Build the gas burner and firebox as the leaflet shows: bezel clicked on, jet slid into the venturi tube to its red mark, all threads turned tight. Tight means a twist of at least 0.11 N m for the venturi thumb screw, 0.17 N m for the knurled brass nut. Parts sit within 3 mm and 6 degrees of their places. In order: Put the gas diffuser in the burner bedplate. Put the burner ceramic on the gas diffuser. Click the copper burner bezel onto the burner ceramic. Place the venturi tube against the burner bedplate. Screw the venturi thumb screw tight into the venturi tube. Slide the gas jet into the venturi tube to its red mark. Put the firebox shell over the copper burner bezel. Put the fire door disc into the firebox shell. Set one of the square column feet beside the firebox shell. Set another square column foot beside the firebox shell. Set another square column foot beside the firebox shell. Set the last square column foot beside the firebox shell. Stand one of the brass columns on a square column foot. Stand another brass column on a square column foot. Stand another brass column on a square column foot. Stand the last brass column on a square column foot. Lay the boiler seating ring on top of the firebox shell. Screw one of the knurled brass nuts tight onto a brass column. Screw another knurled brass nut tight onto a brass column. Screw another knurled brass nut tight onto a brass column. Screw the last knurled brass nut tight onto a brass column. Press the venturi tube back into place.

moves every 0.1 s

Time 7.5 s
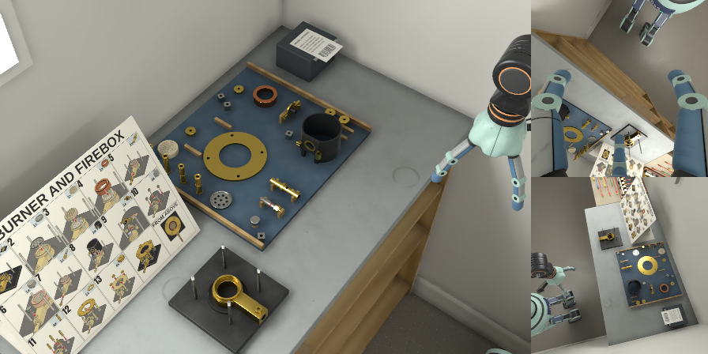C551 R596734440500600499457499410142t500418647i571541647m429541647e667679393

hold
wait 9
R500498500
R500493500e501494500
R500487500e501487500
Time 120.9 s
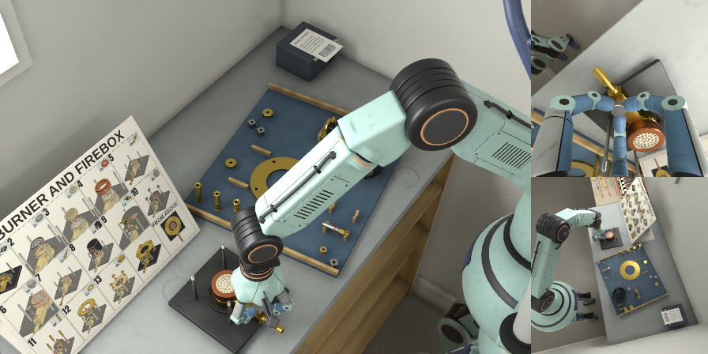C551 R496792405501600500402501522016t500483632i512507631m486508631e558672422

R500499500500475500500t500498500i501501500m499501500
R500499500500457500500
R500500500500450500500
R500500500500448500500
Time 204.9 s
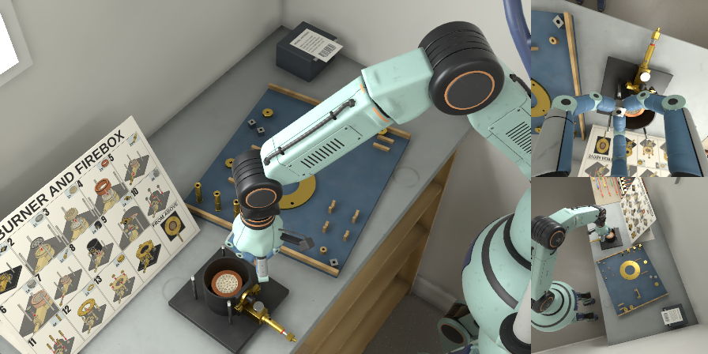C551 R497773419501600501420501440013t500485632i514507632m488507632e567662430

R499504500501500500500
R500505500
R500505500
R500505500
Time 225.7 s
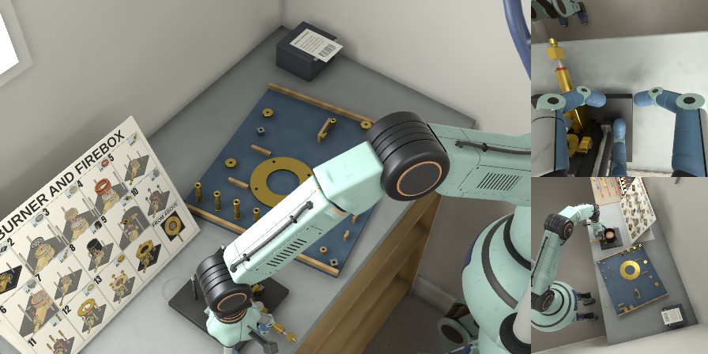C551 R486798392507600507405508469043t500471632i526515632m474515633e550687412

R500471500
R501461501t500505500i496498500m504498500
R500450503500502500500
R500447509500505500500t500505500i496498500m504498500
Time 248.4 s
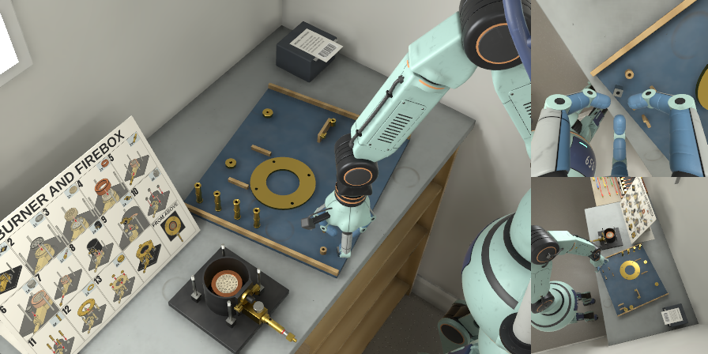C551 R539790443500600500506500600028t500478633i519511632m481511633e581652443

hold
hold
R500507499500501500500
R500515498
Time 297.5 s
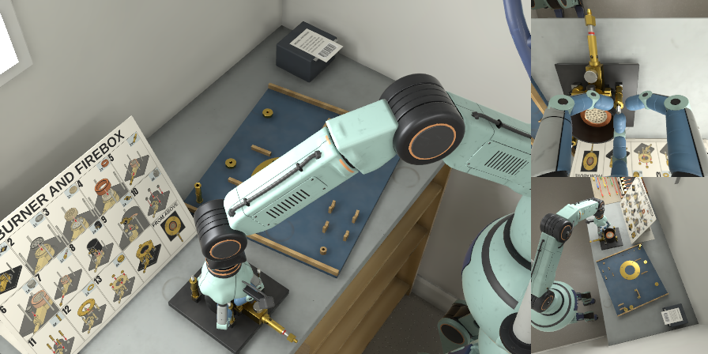C551 R483782401502600500407502463020t500482632i515509633m485509633e555677420

R500493500
R500485501t500498501i502501500m497501500
R499477506
R496473514t500498500i502501500m498501500
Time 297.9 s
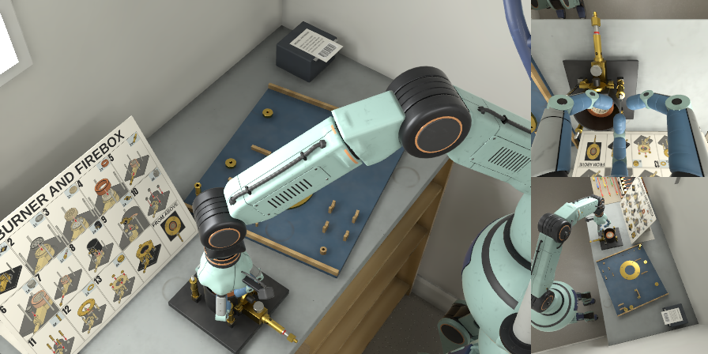C551 R482774403502600500407502463023t500480633i517510633m483510633e556675421

R492478529
R488485544
R487491552
R486495555
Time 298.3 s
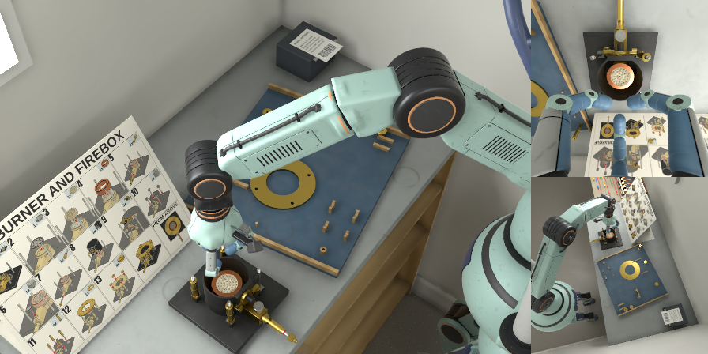C551 R477768423502600499407502463025t500480633i517510633m483510633e556674430

R486498555501500501500
R486499554
R486500555
R486502556
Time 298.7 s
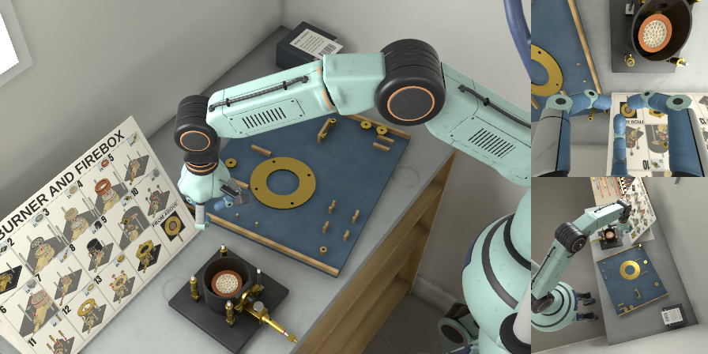C551 R471768447501600500407501463025t500480633i517510633m483510633e553679441

R486505554500500501500
R486507552
R488510547501500501500
R490514541
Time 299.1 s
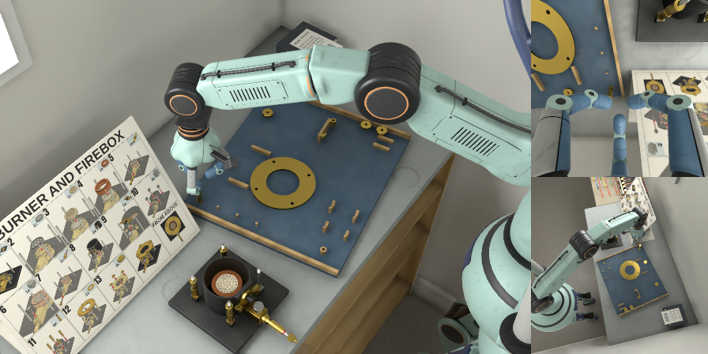C551 R465772469500600499407500463025t500480633i517510633m483510633e549689451

R492517530
R495519520
R497516511
R498511505
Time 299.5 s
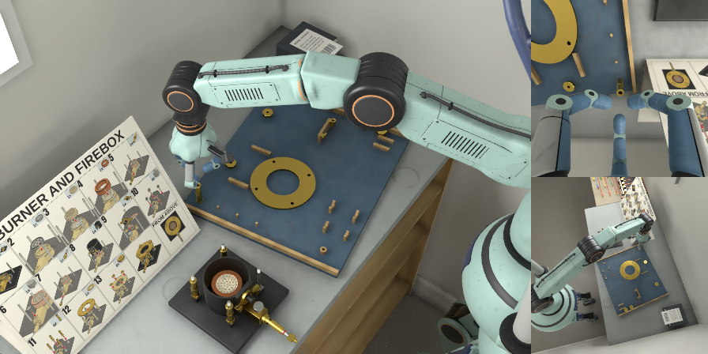C551 R463779477500600500407500463025t500480633i517510633m483510633e546699456

hold
hold
R500500499
hold
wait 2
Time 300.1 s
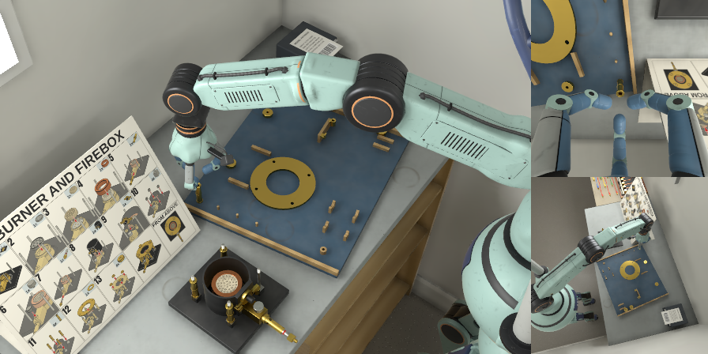C551 R463780477500600500407500463025t500480633i517510633m483510633e545699456

R500507500
R499515499
R499521499
R500523499
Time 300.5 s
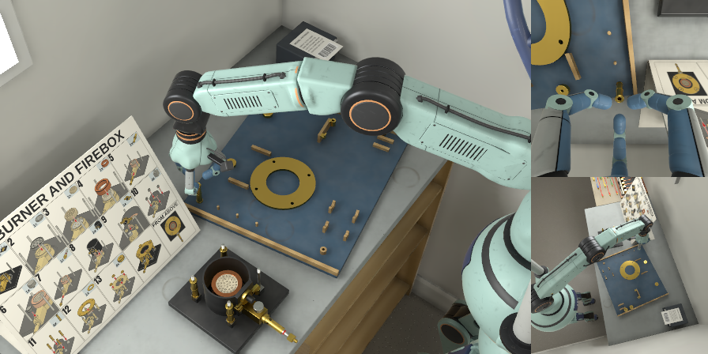C551 R463785477500600500407500463025t500480633i517510633m483510633e545702456

R500518500
R500511500
R500505500
hold
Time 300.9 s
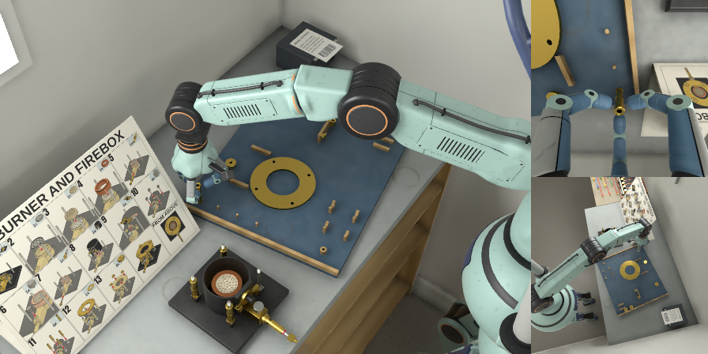C551 R463791477500600500407500463025t500480633i517510633m483510633e544704457

hold
Rt500506500i495497500m504497500
hold
Ri495497500m505497500
Rt500504500i495497500m505498500
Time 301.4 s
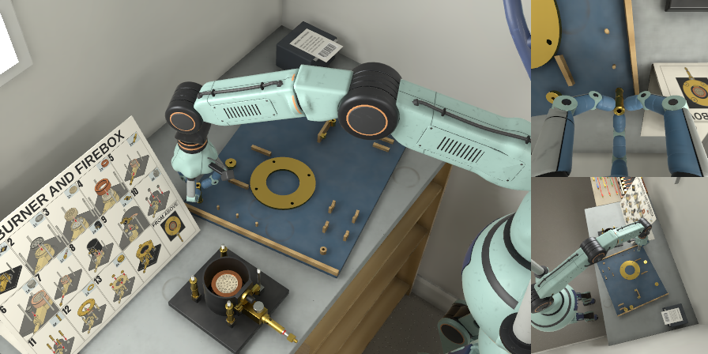C551 R463791477500600500407500463015t500485633i513508633m486508633e544704457

Rt500504500i495497500m505498500
Rt500504500i495497500m505497500
Rt500500499i498499498m502498498
Rt500502497i494497495m506497495
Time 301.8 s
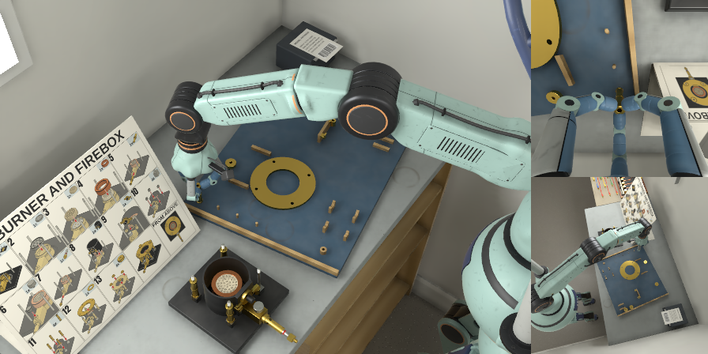C551 R463791477500600500407500463009t500487633i510506634m489506634e544704457

Rt500505495i491495492m509495492
Rt500506496
hold
hold
R500498500
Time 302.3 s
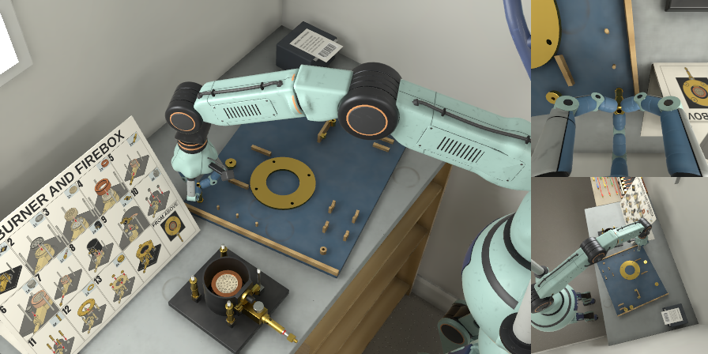C551 R463791477500600500407500463007t500488631i510505632m490506632e544704457

R500495500
R500492500
R500490500
R500487500
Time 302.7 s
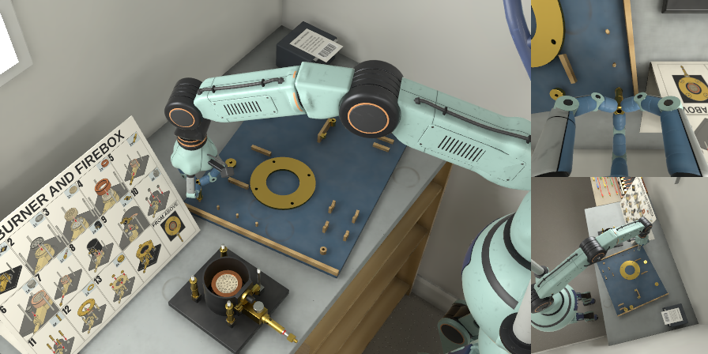C551 R463788477500600500407500463007t500488631i510505632m490506632e544703457

R500482500
R501471498
R504461494
R509455485
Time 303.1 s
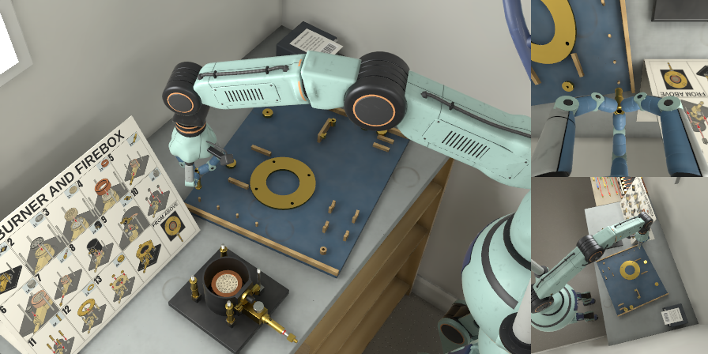C551 R463778476500600500407500463007t500488631i510505632m490506632e546696455

R515453475
R521461464
R526471455
R529482449499500499500
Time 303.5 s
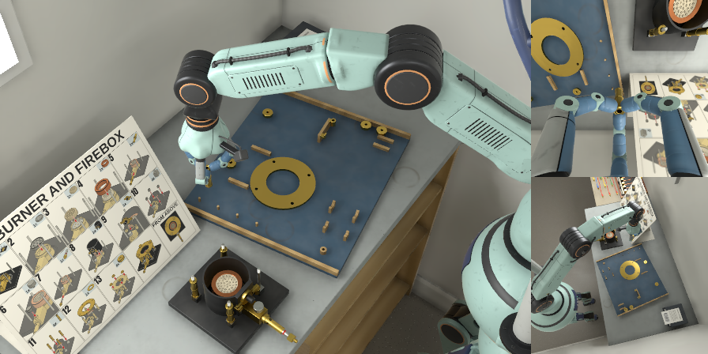C551 R472759460499600500407499463007t500488631i510505632m490506632e556676448

R530491447
R531498447
R530501448
R528503451
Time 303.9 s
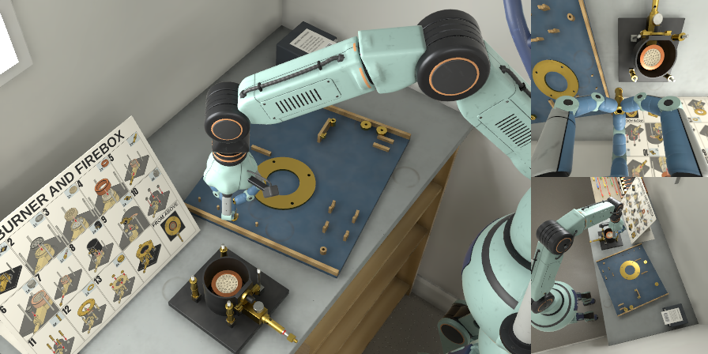C551 R486757437500600500407500463007t500488631i510505632m490506632e567663438

R525506455
R521509464
R516510473
R509511484
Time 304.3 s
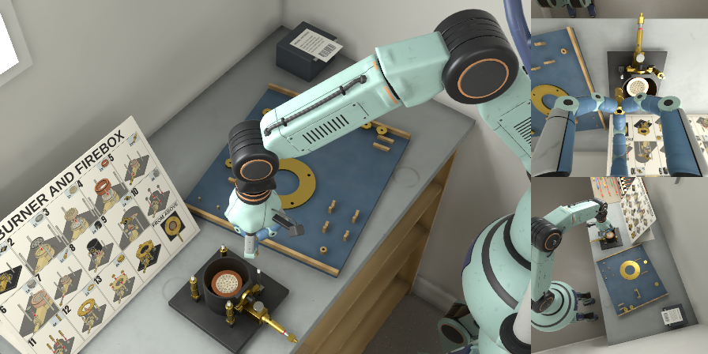C551 R495760421500600500407500463007t500488631i510505632m490506632e571658432

R504510492
R502506497
hold
hold
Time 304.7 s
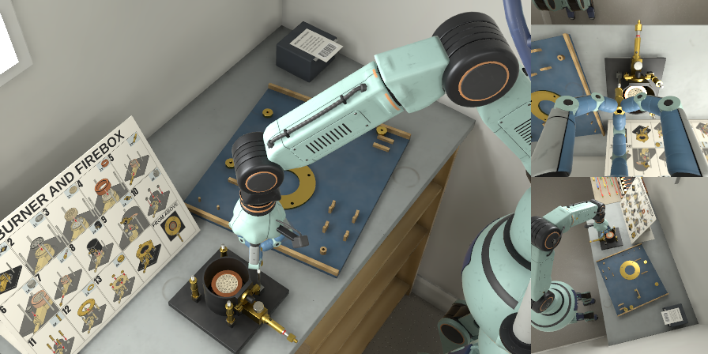C551 R496763419500600500407500463007t500488631i510505632m490506632e571658431

hold
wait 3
R500501500499500500500
R500502500498500500500
R500503500498500501500
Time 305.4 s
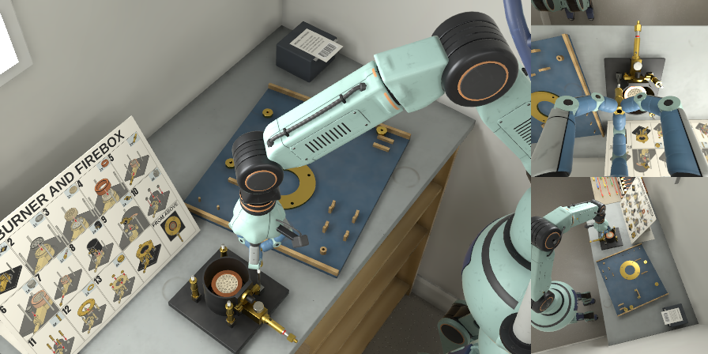C551 R496763419500600498407500463007t500488631i510505632m490506632e571659431

R500504500498500501500
R500505500
R500505500
R500505500
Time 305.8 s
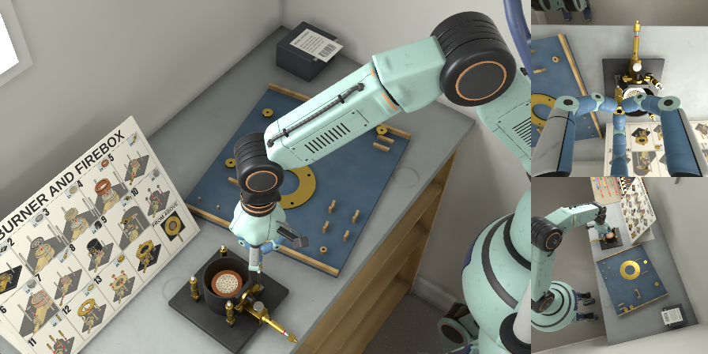C551 R496766419499600496407498463007t500488631i510505632m490506632e570659432

R500505500
R500505501
R500505501
R500506500
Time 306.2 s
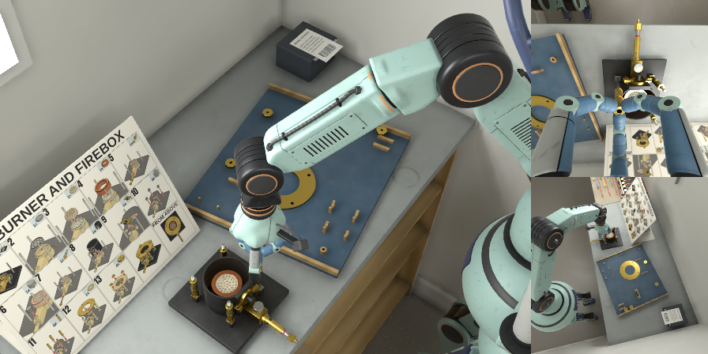C551 R496768419499600496407498463007t500488631i510505632m490506632e570660432

R500506500
R500505500
R500505500
R500505500
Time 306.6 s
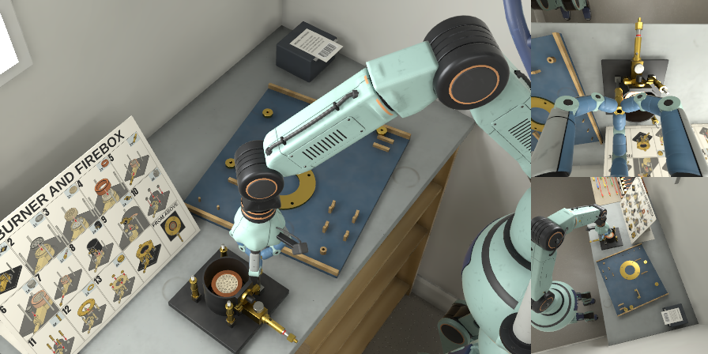C551 R496770419499600497407498463007t500488631i510505632m490506632e568661431

R500504500
R500500500
hold
R500500500
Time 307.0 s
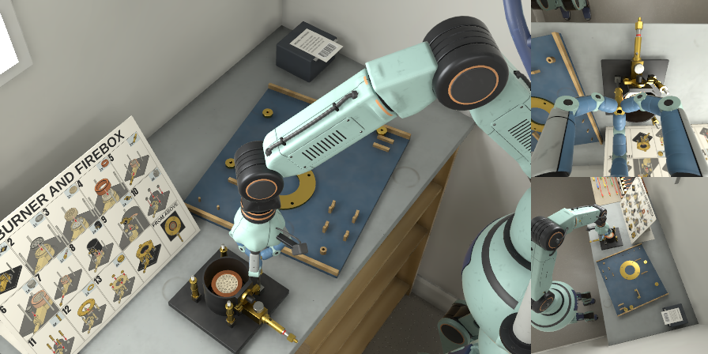C551 R496770419499600497407498463007t500488631i510505632m490506632e568661431

hold
hold
hold
R501501499
hold
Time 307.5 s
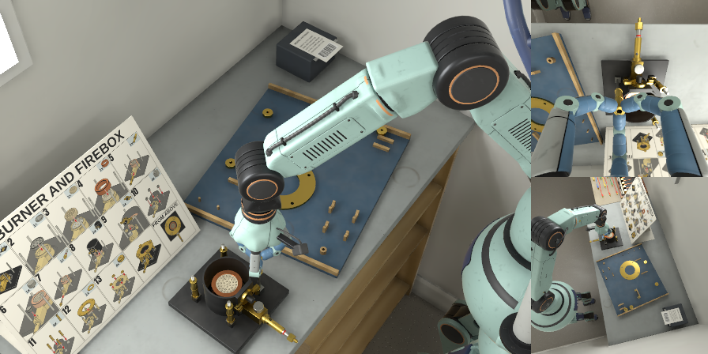C551 R497770419499600497407498463007t500488631i510505632m490506632e569661431

R501502499
R500502500
R499502501
hold
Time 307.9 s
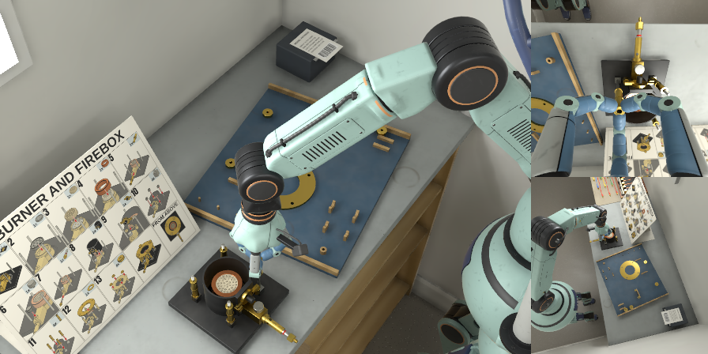C551 R496771419499600497407498463007t500488631i510505632m490506632e568661431

R499500501
hold
hold
R500499499
